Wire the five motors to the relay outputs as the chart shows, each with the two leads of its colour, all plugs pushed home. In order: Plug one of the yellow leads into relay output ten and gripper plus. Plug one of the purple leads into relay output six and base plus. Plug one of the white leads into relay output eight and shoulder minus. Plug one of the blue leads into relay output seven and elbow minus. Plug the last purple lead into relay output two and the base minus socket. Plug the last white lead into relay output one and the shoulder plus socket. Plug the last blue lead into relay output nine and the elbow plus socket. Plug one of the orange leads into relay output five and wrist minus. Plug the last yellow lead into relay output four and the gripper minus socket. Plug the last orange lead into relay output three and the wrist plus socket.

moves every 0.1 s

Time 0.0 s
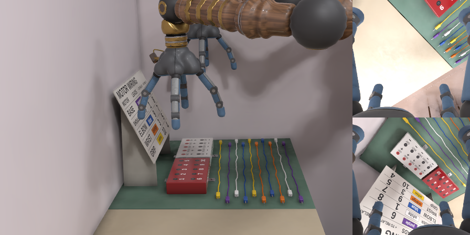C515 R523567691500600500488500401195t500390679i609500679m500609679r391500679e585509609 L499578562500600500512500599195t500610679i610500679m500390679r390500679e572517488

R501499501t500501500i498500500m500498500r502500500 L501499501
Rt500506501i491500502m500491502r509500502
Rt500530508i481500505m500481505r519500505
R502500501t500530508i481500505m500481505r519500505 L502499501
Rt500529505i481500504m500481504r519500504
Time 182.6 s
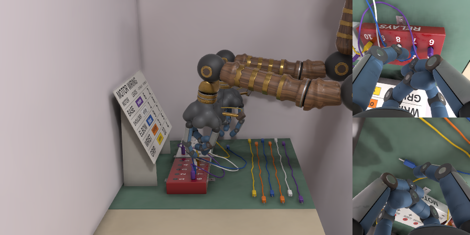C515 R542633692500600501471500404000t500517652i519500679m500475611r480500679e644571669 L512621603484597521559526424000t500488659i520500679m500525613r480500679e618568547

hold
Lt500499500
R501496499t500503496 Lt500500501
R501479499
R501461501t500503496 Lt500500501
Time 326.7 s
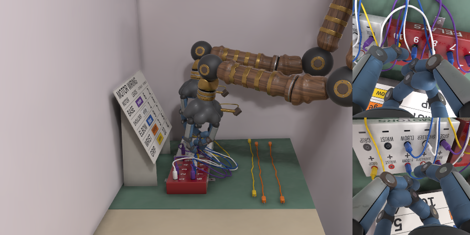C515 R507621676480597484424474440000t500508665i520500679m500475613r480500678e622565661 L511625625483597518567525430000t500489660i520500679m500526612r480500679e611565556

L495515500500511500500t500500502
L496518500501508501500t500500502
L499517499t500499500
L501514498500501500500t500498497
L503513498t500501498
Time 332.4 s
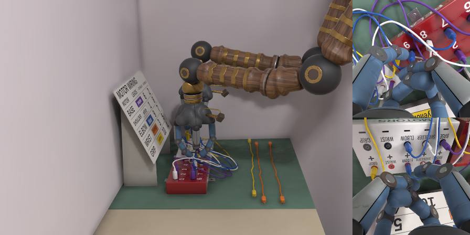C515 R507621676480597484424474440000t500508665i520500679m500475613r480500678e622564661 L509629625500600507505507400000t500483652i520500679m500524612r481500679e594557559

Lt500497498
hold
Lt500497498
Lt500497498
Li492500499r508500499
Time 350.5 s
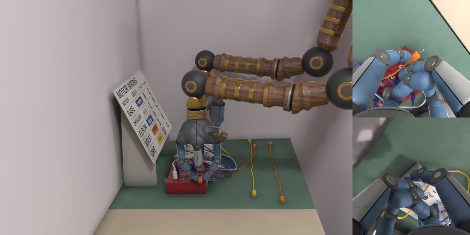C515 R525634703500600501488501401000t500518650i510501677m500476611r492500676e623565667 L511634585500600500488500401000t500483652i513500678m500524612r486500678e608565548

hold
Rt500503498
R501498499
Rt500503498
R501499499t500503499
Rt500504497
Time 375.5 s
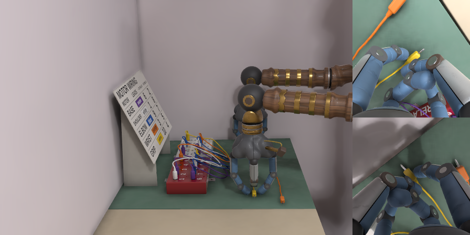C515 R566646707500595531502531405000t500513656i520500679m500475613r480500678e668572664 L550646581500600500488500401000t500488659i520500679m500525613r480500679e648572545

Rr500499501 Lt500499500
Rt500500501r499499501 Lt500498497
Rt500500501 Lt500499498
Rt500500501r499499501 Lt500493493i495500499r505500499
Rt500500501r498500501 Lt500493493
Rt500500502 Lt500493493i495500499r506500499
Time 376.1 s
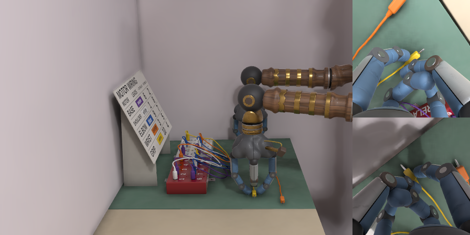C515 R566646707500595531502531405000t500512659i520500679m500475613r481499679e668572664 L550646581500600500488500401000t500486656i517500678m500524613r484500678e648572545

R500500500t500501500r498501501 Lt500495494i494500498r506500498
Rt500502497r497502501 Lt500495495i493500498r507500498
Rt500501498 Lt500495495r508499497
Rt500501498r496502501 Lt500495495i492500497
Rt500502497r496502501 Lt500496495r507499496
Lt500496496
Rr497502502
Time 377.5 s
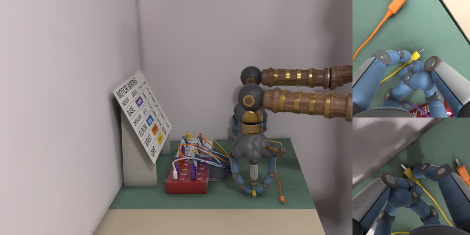C515 R566646707500595531502531405000t500516653i517500679m500475613r481500679e668572664 L550646581500600500488500401000t500483653i514500679m500524612r486500679e648572545

Rt500504497i494501498
Rt500504496i493501498r502500500
Rt500504495i493500497
Ri492500496
hold
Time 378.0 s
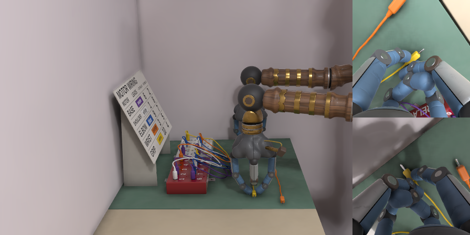C515 R566646707500595531502531405000t500517652i512500678m500476613r484500679e668572664 L550646581500600500488500401000t500483653i514500679m500524612r486500679e648572545

Rt500504495i494500497
Ri495500497
Rt500504495
hold
hold
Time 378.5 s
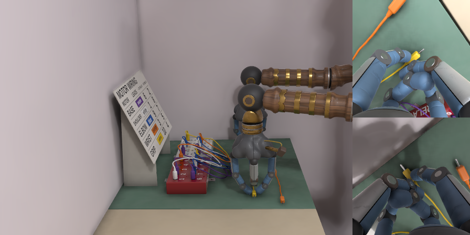C515 R566646707500595531502531405000t500518650i512500677m500476612r484500679e668572664 L550646581500600500488500401000t500484653i514500679m500524612r486500679e648572545

R501497500t500503497 L501497500
R501491500 L501491500
R498476499t500503498r503500499 L498477499
R495463499499501500500t500503498i497500498 L495464499
R489459499497502500500t500503498r505500498 L490459499
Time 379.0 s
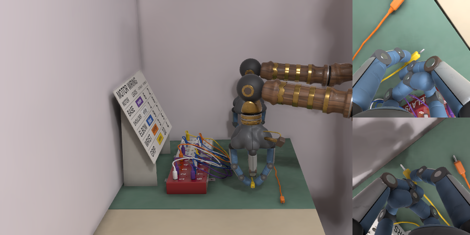C515 R565636707499595530501530405000t500517652i510500677m500476612r482500680e667572664 L549636581500600500488500401000t500483653i514500679m500524612r487500679e647572545

R484460499495502500500t500504497r505500498 L484460499
R479462499494502500500t500504495 L479463499
R475467499494503500500t500504496i497500499 L475467499
R468477499493504500500 L468478499
R462487499491504500500 L462489499
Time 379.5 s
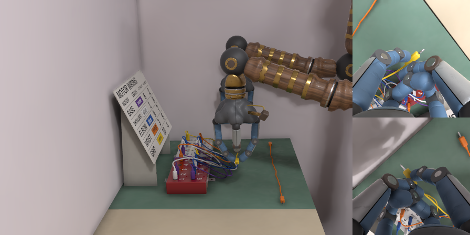C515 R554619706500598521497521402000t500517651i511500677m500476612r483500680e649572664 L538619581500600500488500401000t500483653i514500679m500524612r487500679e632571546

R459494499490504500500e449490501 L459495499
R458498499491504501500 L459499500
R459504498491504501500 L461504501
R464510499492504501500 L465511503500501501500
R476522497495502502500 L477523506
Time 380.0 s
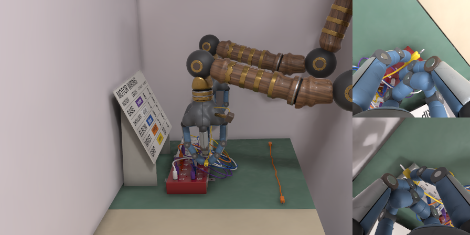C515 R530619705502600503489503401000t500517652i511500677m500476612r483500680e624565665 L516619581501600499488500401000t500484653i514500679m500524612r487500679e611566547

R488532495 L491533509
R497531496 L499530509
R500522496 L502521507
R502512498 L502511503501500501500
L502504500
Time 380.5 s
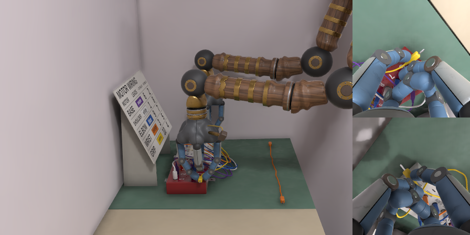C515 R525633703500600500488500401000t500517652i511500677m500476612r483500680e622565665 L511633585501600499487500401000t500483653i514500679m500524612r487500679e608565548

R501500499
hold
hold
hold
R501505501 L501505500
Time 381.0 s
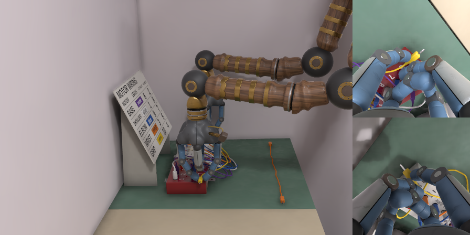C515 R525634703500600500488500401000t500517652i511500677m500476612r483500680e623565665 L511634585500600500488500401000t500483653i514500679m500524612r487500679e609565548

R501510503 L501511501
R502509503 L501510500
R501507502 L500506498
R501506501 L501506497
R501505500 L501507497
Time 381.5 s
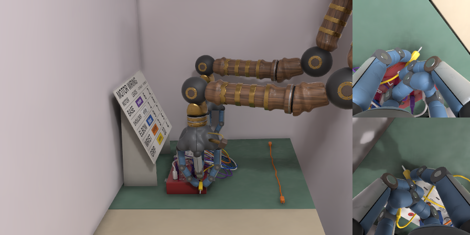C515 R525639704500600500488500401000t500517652i511500677m500476612r483500680e622565666 L511639584501600500488500401000t500484653i514500679m500524612r487500678e609565548

R501506500 L501507497
R501505500 L501505498
R501499500 L501499499
R501492500 L500491499
R501484498 L501483501
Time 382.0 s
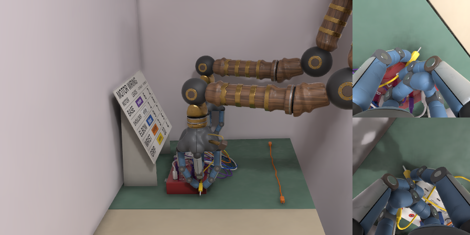C515 R525639704500600500488500401000t500517652i511500677m500476612r483500680e622565666 L511639583500600500488500401000t500483653i514500679m500524612r487500678e609565548

R501477495500501500500 L502477504501499501500
R502472491497507502500 L505468509503496501500
R503469489494512505500 L507462513506492501500
R504468488492515506500 L507460515508490502500
R503468488491515506500 L506462517508489502500
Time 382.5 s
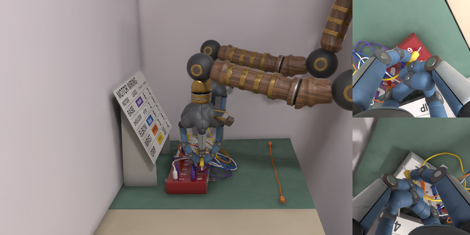C515 R526622699492599492470490405000t500517652i511500677m500476612r483500680e627566665 L513619590496599509500509400000t500484653i514500679m500524612r487499678e612566548

R501472489492515505500 L501472520509488501500
R498477491492515505500 L495485523510488501500
R498486494491515505500 L490494525510488502500
R498493497491515506500 L488498526510488503500
R498497498492515506500 L488499526511487503500
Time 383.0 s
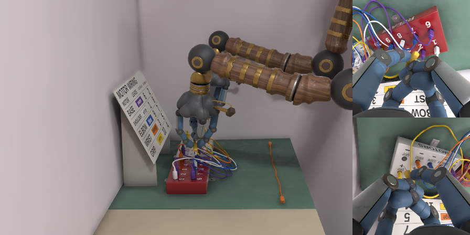C515 R524613695478596481446472421000t500517652i511500677m500476612r483500680e632568664 L508613605488596525522527406000t500483653i514500679m500524612r487499678e612566550

R497497499492515506500 L489499526511487503500
R497498499492515506500 L489500527510488503500
R496499499492515507500 L489500527510488503500
R496501499492515507500 L489500526511487503500
R497502499492515506500 L489501526511487503500
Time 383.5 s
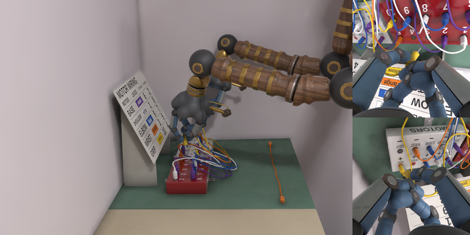C515 R521613695461589476430455445000t500517652i511500677m500476612r483500680e639570665 L500613620476589538542545421000t500483653i514500679m500524612r487499678e612566552

R497502498492515506500 L490503524510487504500
R498505498493514506500 L491507522510488504500
R497516499495511505500 L494520516507492503500
R497527499497507503500 L496530510504496502500
R498529499499503502500 L499531504
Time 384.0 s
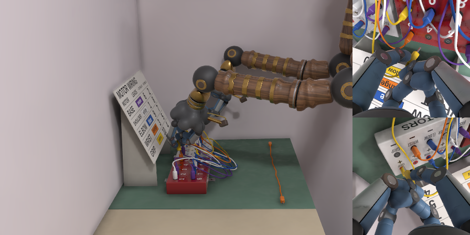C515 R518622694450583476424445465000t500517652i511500677m500476612r483500680e647571665 L495623630466583544551556434000t500484653i514500679m500524612r487499678e613566554

R500525499 L500524500
R501514499 L501513498
hold
L502499498
hold
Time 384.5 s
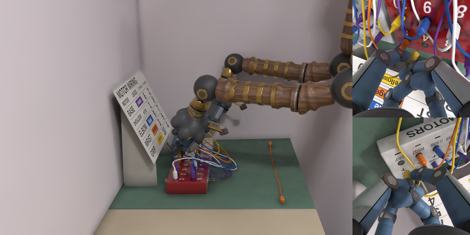C515 R518628694450583477425444465000t500517652i511500677m500476612r483500680e648571665 L495628630465583544551556435000t500483653i514500679m500524612r487499678e614566554

R501499499
hold
L500499499
L500499499
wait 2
R502503499 L504502494504500503500
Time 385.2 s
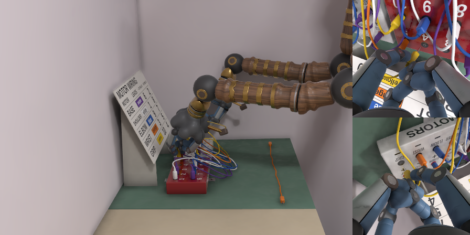C515 R518628694450583477425445465000t500517652i511500677m500476612r483500680e648571665 L495628630465583544551556435000t500483653i514500679m500524612r487499678e614566554

R502506500 L507505489507500505500
R501505500 L505505491505500504500
R498502499 L500502498
R497501500 L497502500
R497502500 L497502501
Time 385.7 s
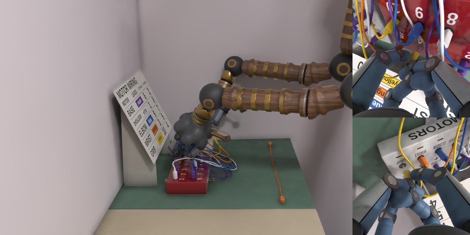C515 R518630694450583477425444465000t500517652i511500677m500476612r483500680e647571665 L495630628461578549548563438000t500484653i514500679m500524612r487499678e618568551

R498502500 L498501500
L500501499
R506500500 L503501496
R510501501500499499500 L505501493
R507501500503496495500 L504500495494500496500
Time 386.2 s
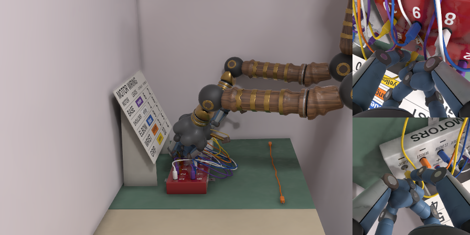C515 R518631695450583477425445464000t500517651i511500677m500476612r483501680e648571665 L495631627461578549548563438000t500483653i514499679m500524612r487499678e619568551

R501500499506492490500 L501499500488500491500
R497499498507491487500 L498499503486500489500
R497499498507491487500e464493495 L497499502485500488500
R498499498508490487500 L498499501484500488500
R498499497507491487500 L500499502485500489500
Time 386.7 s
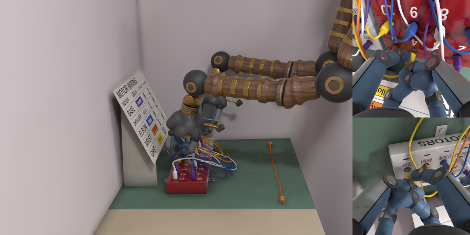C515 R519631695472594481423466445000t500518651i511500677m500476612r483501680e633568663 L495631627478594528557535426000t500483652i514499679m500524612r487498678e603562558

R500501499505495492500 L501501501491500493500
R501503499502498497500 L501505499
R503504499 L503506498
R502505500 L503506498
R502506500 L502507498
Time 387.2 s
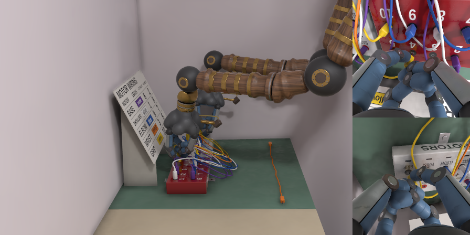C515 R519633695479597484424474440000t500519649i510500677m500477612r484500680e629567663 L496632627484597521559526424000t500482650i514499679m500523612r487498678e598558561

R502506500 L502508498
R502506501 L503507497
R503505501 L503505497
Rt500502498m500498501
Ri498501499r503500499
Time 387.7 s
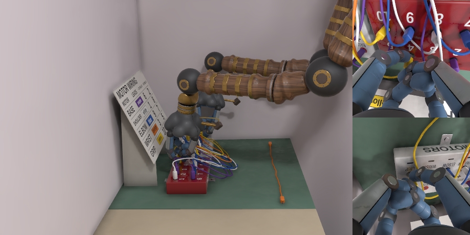C515 R519634695479597484424474440000t500519647i509499676m500476611r485500679e629567663 L496634626484597521559526424000t500481649i514499679m500524611r487498678e598559561

Ri496500498
Rt500502500i495500498
Rr504500500 Lt500506508i504500500m500502501r496500500
Rt500502500i495501497r504500499 Lt500506509m500501502
Lt500509511i505500500r495500500
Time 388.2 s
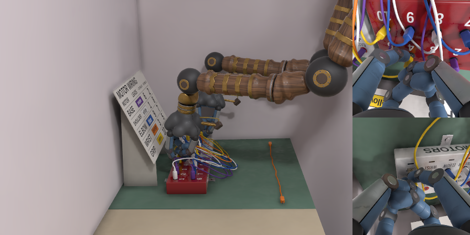C515 R520634696479597484424474440000t500519647i506499675m500477611r486499680e629567663 L496633626484597521559526424000t500482650i516499679m500524611r484498678e598559561

Rt500502497i498501498 Lt500510509i505500500r495500500
Lt500507505i502500500m500502501r498500500
Lt500506503m500502501
Lt500506503r501500500
Lt500504504m500501501
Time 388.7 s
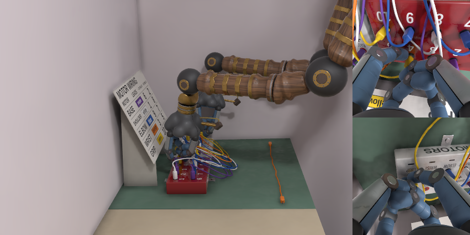C515 R520634696480597484424474441000t500519646i505498674m500476611r487499680e629567663 L496634626484597521559526424000t500485648i520499679m500525612r481498678e598559561

Lt500502505i500501500r500501501
Lt500501505
Lt500501506
Lt500502506r499501500
Lt500502506
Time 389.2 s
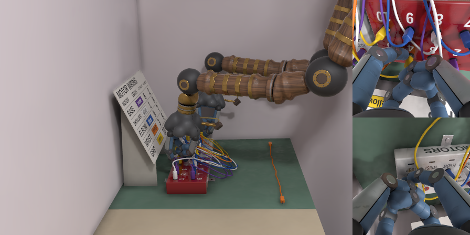C515 R520634696480597484424474440000t500518646i505498674m500475610r487498680e629567663 L496634626484597521559526424000t500484649i520500679m500525612r481500679e598559561

Rt500496509i504500501r496500501 Lt500503507
Rt500495511
Rt500495510i504500500r495501500 Lt500504508
Rt500494509i504500500m500499502r495501500 Lt500506510
Rt500492508i504500501r498500500
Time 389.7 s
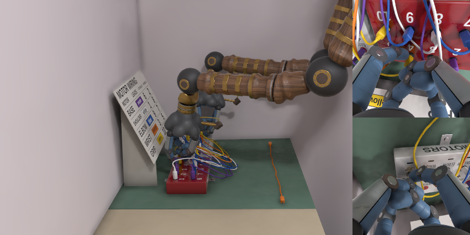C515 R520633695479597484424474440000t500517651i510498674m500476611r481499680e629567663 L496633626484597521559526424000t500484653i520500679m500524612r480500679e598559561

Rt500493505i505500501 Lt500508508
Rt500494504i506500502 Lt500506504
Rt500494504i506500502r501500500 Lt500506504
Rt500497504i506501502r500501499 Lt500506504
Rt500498505i504501502 Lt500506504
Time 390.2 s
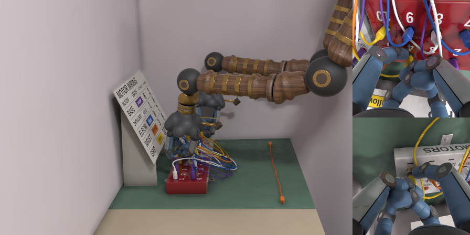C515 R519634695479597484424474440000t500515648i517498677m500475612r481499680e629567663 L496634626484597521559526424000t500485650i520500679m500525613r480500679e598559561

Ri502501502r499501499 Lt500504504
Rt500498506i501501502 Lt500502505
Lt500501505
R501503499t500497509m500499502 L501503499t500502508
R501505499t500496509 L501505499
R501507499t500495510 L501507499t500504509
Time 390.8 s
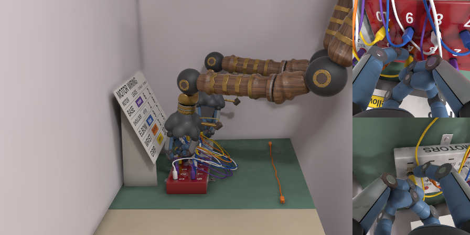C515 R519634696479597484424474440000t500517650i520500679m500475612r480500679e629567663 L496634626484597521559526424000t500483650i520500679m500525612r480500679e598559561

R501509498t500491513 L501509500t500507512
R501510498t500486518 L501510501t500511516
R501511499t500482521 L502511500t500516519
R502512500t500479520 L502510498t500520521
R503514501t500481516 L503512497t500523521
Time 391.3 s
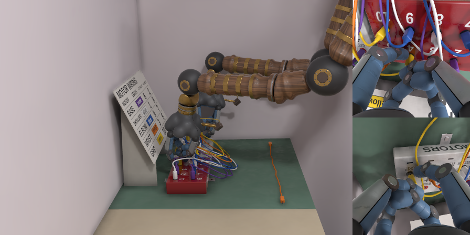C515 R519634695478596484424473440000t500517652i520500679m500477612r480500679e629567663 L496634626483596521559527424000t500484654i520500679m500524612r480500679e598558561

R504514501t500484513 Lt500521517
R501511499t500486509 Lt500516511
Rt500487509m500499501 L502513499t500512506
R500507498t500488509 Lt500512506
R500504498 L501507500t500511506
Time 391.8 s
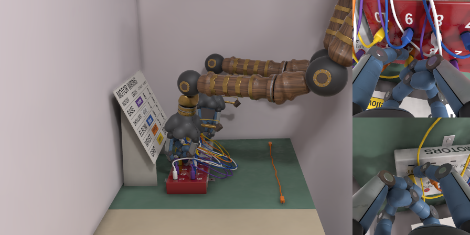C515 R519636696479596484424474440000t500512648i519500679m500474613r481500679e629567663 L496635626484596521559526424000t500486648i520500679m500525613r480500679e598559561

R501493498t500492512i501501500 L501495500t500510507
R502480498t500495513 L502482499t500508508
R506472498t500501507 L505472498t500500505
R509469498t500505501 L509468498t500493501
R511475497 L512474498t500493500
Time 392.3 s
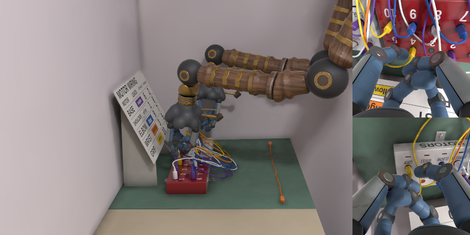C515 R520627695480597484424474441000t500508659i520501679m500474613r481500679e631568663 L497627626484597520559526424000t500493655i520500679m500526613r480500679e600560560

R511483497t500503500 L511483498t500496501
R507492498t500501501i500499500 L507492498t500499502
Rt500501501 L502498499t500500503
R500500499t500500502
Rt500500502 Lt500500502
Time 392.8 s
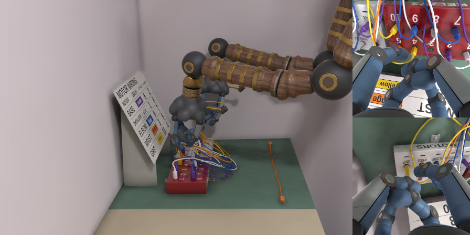C515 R524621695480597484424474441000t500511661i520500679m500475613r481500679e633568663 L501621626484597520559526424000t500489659i520500679m500525613r480500679e602561559

R502499499500499500500t500501500 L502499498500501500500t500500502
R507498499502494499500t500503496 L511497491498507500500t500500502
R512497499504488498500 L520497482495514499500
R515496498505485497500t500503496 L523497478494516499500t500497497
R514496497505485497500 L523497479494517498500t500497496
